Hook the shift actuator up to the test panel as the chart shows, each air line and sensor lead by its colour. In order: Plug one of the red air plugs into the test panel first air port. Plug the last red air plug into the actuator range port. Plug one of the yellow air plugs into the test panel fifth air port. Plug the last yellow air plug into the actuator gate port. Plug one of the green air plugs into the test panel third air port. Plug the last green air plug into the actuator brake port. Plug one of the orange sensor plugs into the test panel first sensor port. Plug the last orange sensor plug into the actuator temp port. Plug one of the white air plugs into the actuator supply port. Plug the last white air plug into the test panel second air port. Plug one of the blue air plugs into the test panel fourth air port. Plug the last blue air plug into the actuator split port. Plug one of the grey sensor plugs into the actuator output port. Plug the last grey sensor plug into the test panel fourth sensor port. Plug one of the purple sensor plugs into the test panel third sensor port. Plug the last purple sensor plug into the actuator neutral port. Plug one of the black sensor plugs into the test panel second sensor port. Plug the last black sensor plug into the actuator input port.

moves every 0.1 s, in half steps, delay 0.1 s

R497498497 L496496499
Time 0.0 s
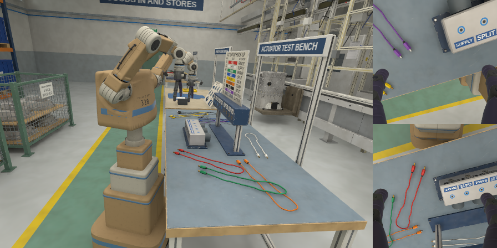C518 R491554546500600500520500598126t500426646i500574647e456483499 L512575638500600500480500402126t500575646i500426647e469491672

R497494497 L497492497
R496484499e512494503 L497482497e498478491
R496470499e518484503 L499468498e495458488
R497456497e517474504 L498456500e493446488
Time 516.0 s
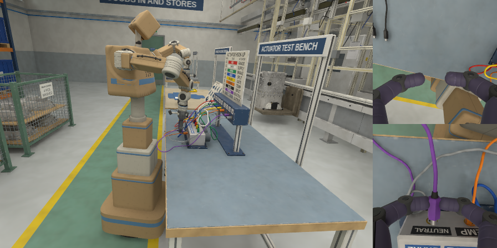C518 R497619559490599499489500599009t500487629i500512629e482516523 L501569695500600500541500409025t500521629i500480631e470479735

R514550496
R507528495
hold
hold
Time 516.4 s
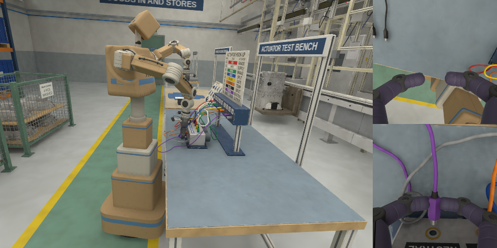C518 R499626559489599499490500599009t500487629i500512629e482521526 L501569695500600500541500409025t500521629i500480631e470479735

hold
R504498498
R510498499
R511496502
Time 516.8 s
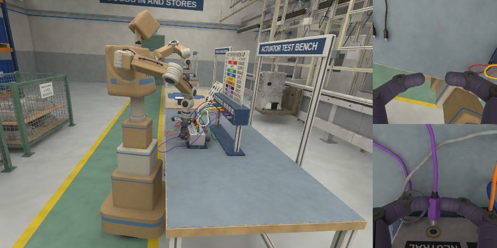C518 R500626559489599499490500599009t500487629i500512629e482521526 L501569695500600500541500409025t500521629i500480631e470479735

R511496502499500497500
R509498501
R507498500
R508498498
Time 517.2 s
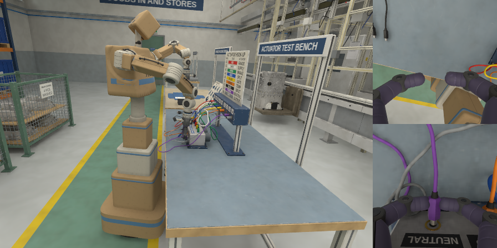C518 R502626559490599499490500599009t500487629i500512629e483521528 L501569695500600500541500409025t500521629i500480631e470479735

R507496500
hold
R503498499
hold
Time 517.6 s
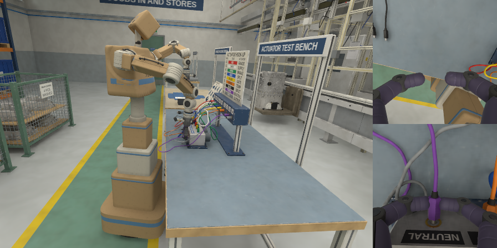C518 R503626559490599498490500599009t500487629i500512629e483521529 L501569695500600500541500409025t500521629i500480631e470479735

hold
hold
R505496499
R509496501
R512496500
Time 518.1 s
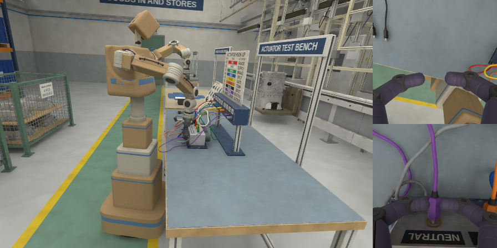C518 R504626559490599499490500599009t500487629i500512629e483521529 L501569695500600500541500409025t500521629i500480631e470479735

R513496501
R516496500
R518496501
hold
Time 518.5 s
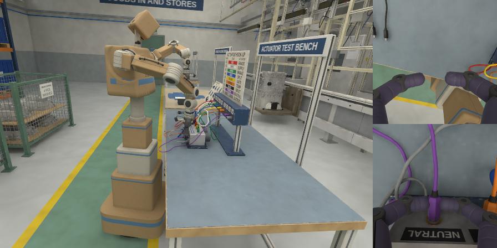C518 R505626559490599499490500599009t500487629i500512629e483521530 L500569695500600500541500409025t500521629i500480631e470479735

hold
hold
R503496499
R497496498e501492498
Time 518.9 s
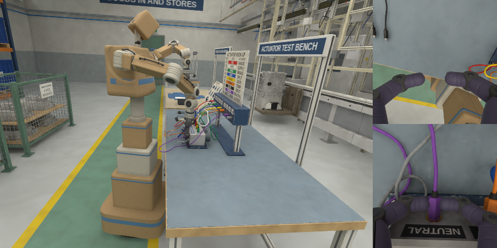C518 R505626559490599498490501599009t500487629i500512629e483521530 L501569695500600500541500409025t500521629i500480631e470479735

R496498500
R496498500
hold
hold
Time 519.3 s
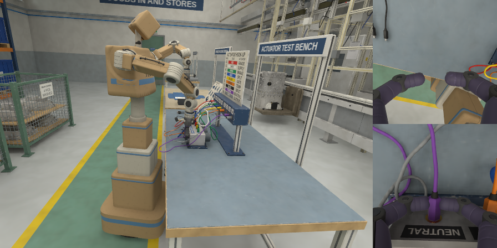C518 R505626559490600498490501599009t500487629i500512629e483520530 L501569695500600500541500409025t500521629i500480631e470480735

hold
R494498499
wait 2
Rt500511493i500485493
Rt500504498i500494498
Rt500499500i500501500
Rt500497500i500503500
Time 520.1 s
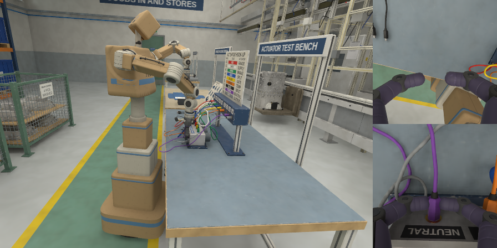C518 R505626559490600499490500599011t500485630i500513630e483520530 L501569695500600500541500409025t500521629i500480631e470479735

Rt500495500i500504500
Rt500494500i500507500
hold
Rt500498500i500504500
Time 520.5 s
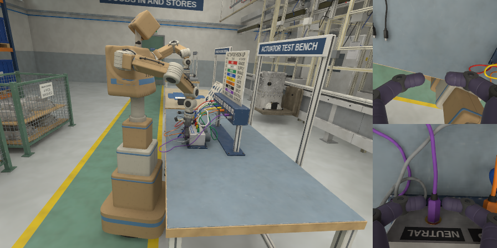C518 R504626559490600499490500599021t500480630i500518630e483520529 L501569695500600500541500409025t500521629i500480631e470479735

Ri500501501
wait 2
R497458498 L492520521500502500500
R493420496 L486544548499504502500
R477396487 L482560568500508504500
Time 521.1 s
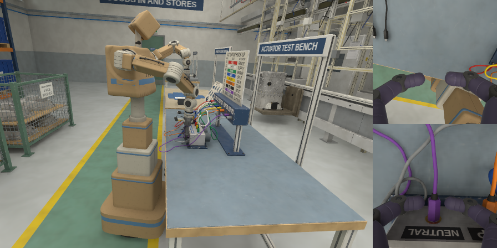C518 R504623559490600499490500599025t500479630i500520631e483518528 L500570697500600500540500408025t500521629i500480631e469481736

R461392471 L481570577499510506500e474564541
R452406443501496498500 L483572578499510506500e470566540
R448420417501494498500e454436407 L481572581500512504500e469564533
R448428403502494497500e440444403 L480572579500512504500e472560525
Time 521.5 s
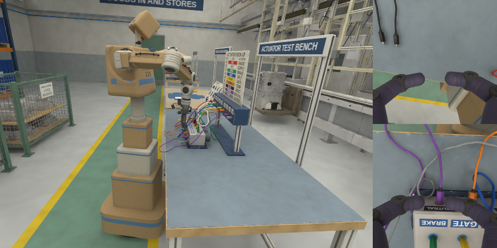C518 R498602553492600499489500599025t500479630i500520631e480504515 L497585712495600498534500406025t500521629i500480631e463494745

R450432399502492497500e427452402 L482572580499512506500e478554518
R449432401500492496500e417460411 L482574580499512506500e490546510
R449428401500492496500e406464416 L482578580500512504500e496542502
R452428408500494496500e401472427 L485578563501510503500e506538497
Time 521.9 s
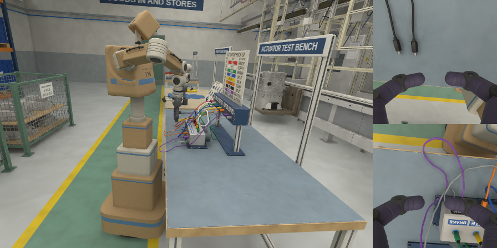C518 R488588533497600500483500599025t500479630i500520631e464493494 L494602730489599497526500403025t500521629i500480631e458505749

R456436417500496496500e404486438 L489580547501508503500
R470460448e443494467 L495574525500506500500
R487486479e483496493 L498562508
L501534498
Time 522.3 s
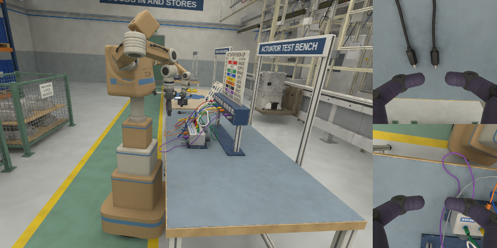C518 R480575517501600501480499598025t500479630i500520631e445489481 L491620741486599497520500402025t500521629i500480631e462514747

L501510498
hold
L497496498500500500500
hold
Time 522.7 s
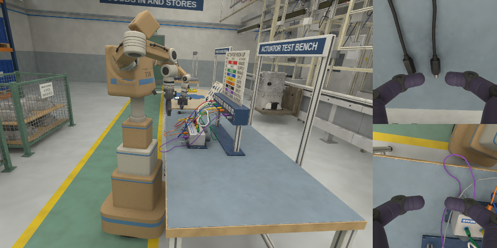C518 R480575517500600500480500598025t500479630i500520631e445489481 L491624741486599498520500402025t500521629i500480631e463515746

hold
hold
hold
R497498501
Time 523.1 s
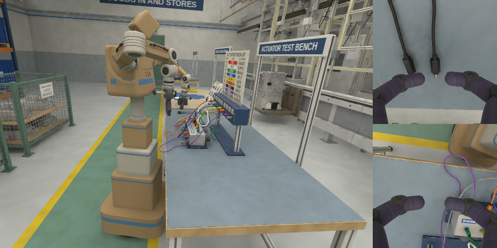C518 R480575517500600500480500598025t500479630i500520631e445489481 L491624741486599497519500402025t500521629i500480631e463515746

L499496502
hold
hold
hold
L495518497509498501500t500499500i500503499
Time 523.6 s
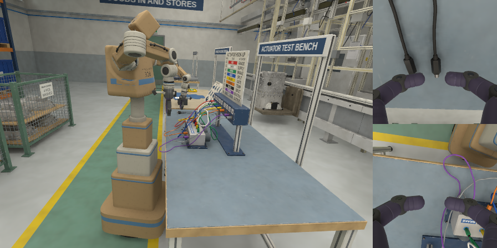C518 R480575517500600500480500598025t500479630i500520631e445489481 L491624741486599497519500402025t500521629i500480631e463515746

L490536497517496503500t500497499i500506497e522528482
L492542498517496503500t500499500i500502499
L495536497512498503500t500498499i500504498
L497530498t500500501i500498502
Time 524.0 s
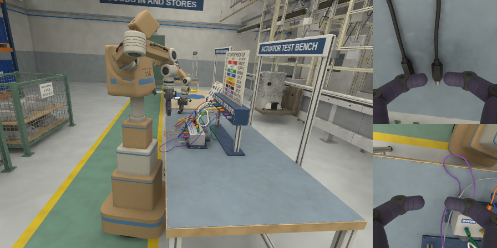C518 R480575517500600500480500598025t500479630i500520631e445489481 L490630741484599506522509403019t500519629i500484629e467519743

L498524499503500499500
L497512501t500501501
Li500498501
L497504501i500498501
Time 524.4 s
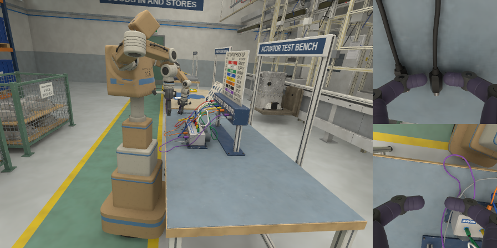C518 R479576517500600500480500598025t500479630i500520631e445489481 L490635741484598509522513403020t500519630i500483630e469522741

hold
hold
hold
Lt500501502
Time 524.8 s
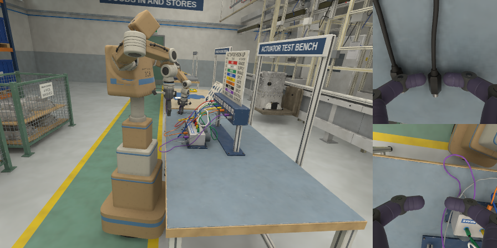C518 R480576517500600500480500598025t500479630i500520631e445489481 L490635740484598509522512403021t500519629i500481631e469522741

hold
Lt500496502i500505500
hold
Li500505500
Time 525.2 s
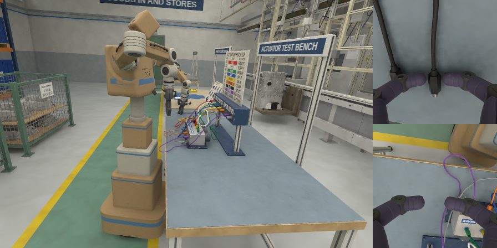C518 R480576517500600500480500598025t500479630i500520631e445489481 L490635740484598508522512403015t500515629i500484631e469522741

Lt500501501i500502500
Lt500500499i500506497
Lt500496497i500511493
Lt500492496i500515491
hold
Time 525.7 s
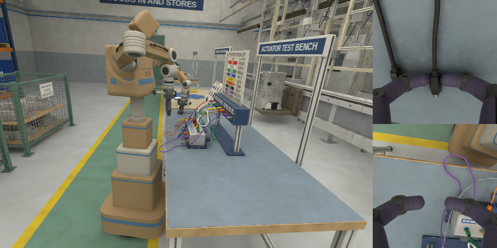C518 R480576517500600500480500598025t500479630i500520631e445489481 L490636741484598509522512403011t500514628i500487629e469523741

Lt500491496
Li500513493
hold
L498492499t500490495i500516491
L502464489500498500500t500488493i500520488
L507434472501492498500t500487493
L519434439502480497500t500487493i500522487
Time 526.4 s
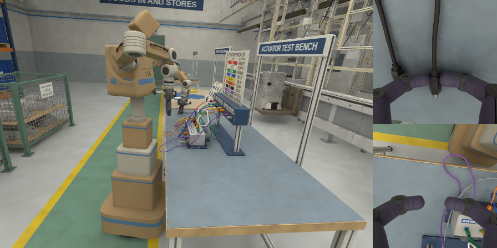C518 R480575517500600500480500598025t500479630i500520631e445489481 L491631739484598509523512403010t500514628i500487629e468519743

L530452409505466496500t500486493
L540468394506456494500
R498498499 L546476393504450493500
L550478397504444493500
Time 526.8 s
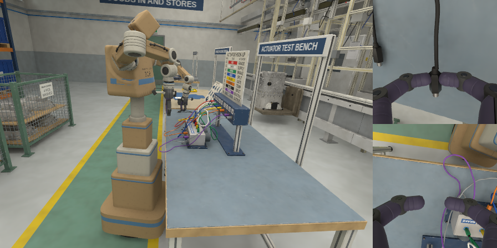C518 R480576517500600500480500598025t500479630i500520631e445489481 L498622720487599508547514413008t500513629i500488630e475518737

L557478401505438491500
L562474404505436491500
L565470408505432491500
L560456412503430490500e547486435
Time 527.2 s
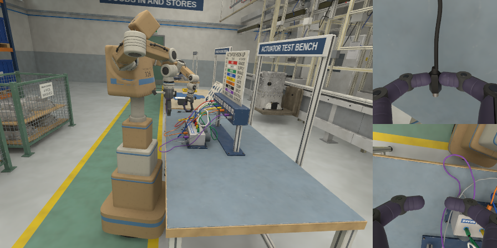C518 R480575517500600500480500598025t500479630i500520631e445489481 L511618700489599506581512443009t500513630i500488631e486519724

L555440416503428490500e544464435
L543422430502430492500e535442447
L531406439502430492500e524432458
L519398446502430492500e516420465
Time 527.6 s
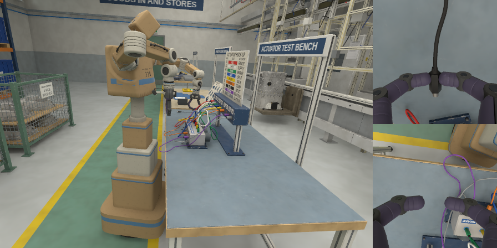C518 R480576517500600500480500598025t500479630i500520631e445489481 L521606684493600504599508485009t500513630i500488631e492512715

L513396450501432494500e508414466
L506396446499436495500e503416463
L497402441498440496500t500486490i500522485e499422458
L491406432499444497500e497424450
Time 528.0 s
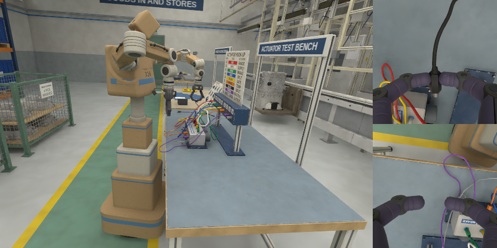C518 R479576517500600500480500598025t500479630i500520631e445489481 L525585672497600502594502534009t500513630i500488631e494495709

L483414426499450497500e494430443
L479420424499456497500e492438442
L479432432498466499500e492452447
L486458457498480499500e493470464
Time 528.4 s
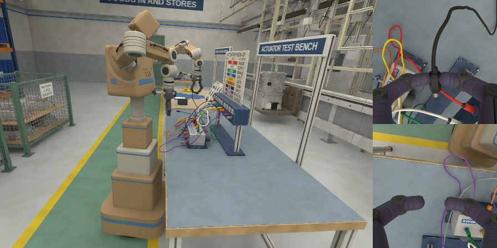C518 R480575517500600500480500598025t500479630i500520631e445489481 L522565655500600501573500568009t500513630i500488631e492476696

hold
L499496502t500489493i500517489
Lt500493495i500512493
Lt500494496i500510494
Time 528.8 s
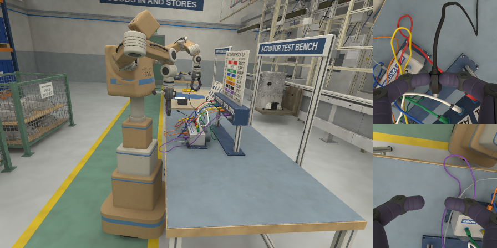C518 R480576517500600500480500598025t500479630i500520631e445489481 L521561651500600500569500572009t500513630i500488631e491475694

hold
hold
hold
hold
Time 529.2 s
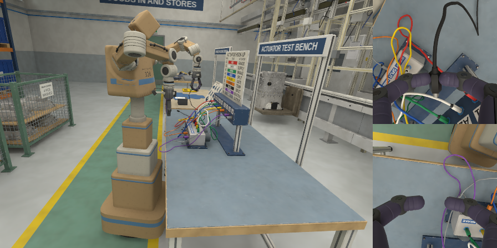C518 R480576517500600500480500598025t500479630i500520631e445489481 L521561651500600500569500572009t500513630i500488631e491475694

hold
B500498500
L496498502 B503492500
B507482500
B510471500
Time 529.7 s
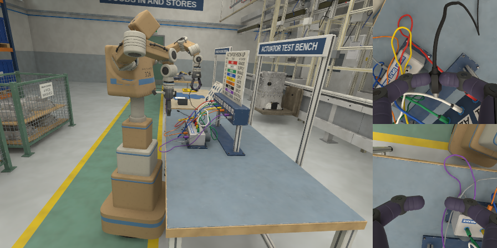C518 R480575515500600500480500598025t500479630i500520631e446489477 L521561649500600500569500572009t500513630i500488631e492475690

B514461499
B517451499
B520444499
B521441499
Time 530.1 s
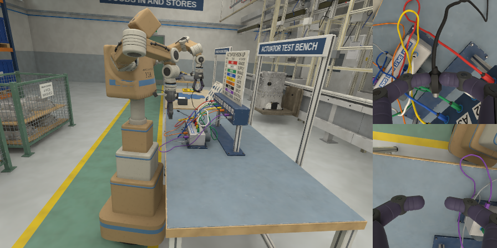C518 R484576496500600500481500598025t500479630i500520631e450489457 L526561630500600500570500572009t500513630i500488631e497475670

B522437499
B522437499
B523435499
B521441499
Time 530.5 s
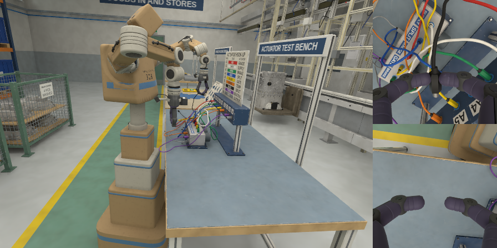C518 R490575472500600500481500598025t500479630i500520631e455489436 L531561606500600500570500572009t500513630i500488631e502475649

B520444499
B517451499
B514459499
B511468500
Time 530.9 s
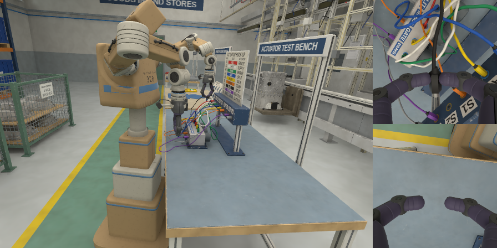C518 R496576447500600500481500598025t500479630i500520631e461489412 L537561581500600500570500571009t500513630i500488631e508475625

B507479500
B504490500
hold
hold
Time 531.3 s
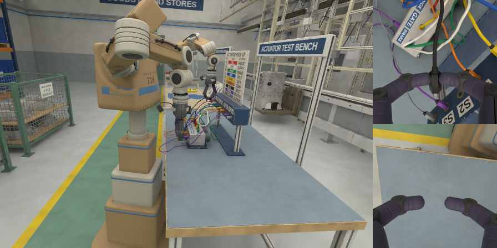C518 R498576437500600500481500598025t500479630i500520631e463489402 L540561571500600500570500571009t500513630i500488631e510475615

hold
hold
hold
hold
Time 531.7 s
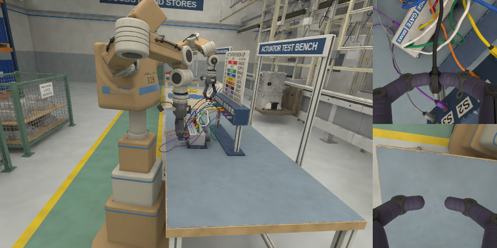C518 R498576437500600500481500598025t500479630i500520631e463489401 L540561571500600500570500571009t500513630i500488631e511475614

hold
L518514485500474500500
L538530466500448500500t500494496i500509495
L543538460498434499500
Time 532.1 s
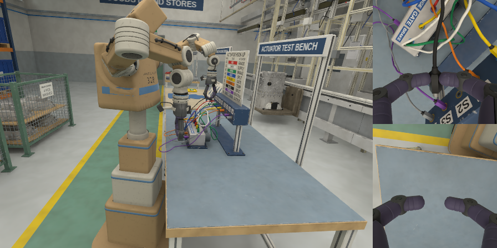C518 R498575438500600500481500598025t500479630i500520631e463489402 L541562570500600500565500576009t500513630i500488631e512476612

L540540465499426497500t500493495i500511494
L537548480499424497500t500492495i500512493
L533554494499428497500t500491494i500514492
L534550505499446497500t500490493i500515491
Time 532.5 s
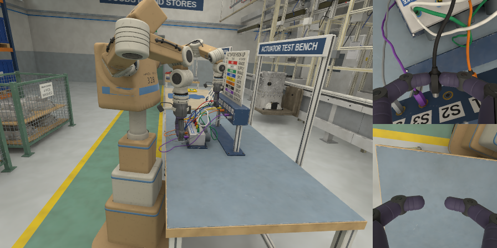C518 R498576437500600500481500598025t500479630i500520631e463489402 L551573562499600500512500599009t500513629i500488631e517489600

L530540508499464497500t500489492i500517489
L518522505499482497500
L505506503t500491494i500514492
Lt500494496i500509495
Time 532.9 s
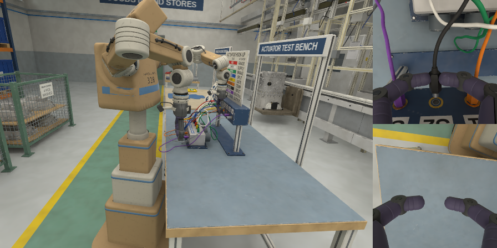C518 R498576437500600500481500598025t500479630i500520631e463489402 L557581563500600500489500599009t500513629i500488631e518494598

Lt500496497i500507496
hold
hold
Lt500495497
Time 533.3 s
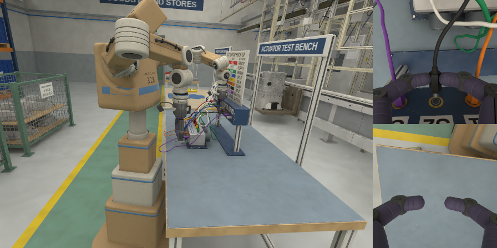C518 R498576437500600500481500598025t500479630i500520631e463489402 L557581563501600500489500599009t500514629i500488631e518494598

L495498504
hold
hold
hold
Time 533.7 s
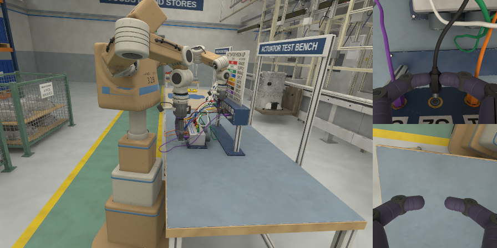C518 R498576437500600500481500598025t500479630i500520631e463489402 L557581563501600500489500599009t500513629i500488631e518494598

hold
L505498503499498502500
L512498502
L511496501
L508496502
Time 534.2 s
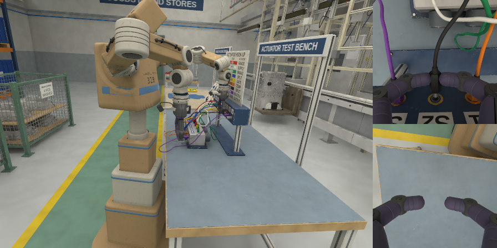C518 R498576437500600500481500598025t500479630i500520631e463489402 L559581563500600500488500599009t500513629i500488631e518495595

L507498504
L505498503
hold
L502498504t500493496i500509495
